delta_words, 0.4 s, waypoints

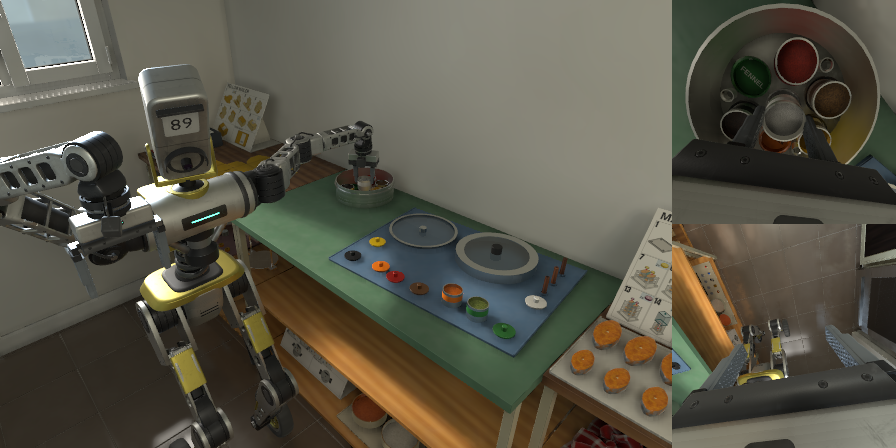R -359 439 630, 0 100 0, -76 0 -64, 110. L 87 751 1686, 3 99 10, 95 0 -32, 53. Base. Camera 1641, -2 49 87, 100 4 0

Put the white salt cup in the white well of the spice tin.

R right 0 L down 24 tipaway 0 close 9 B500500500
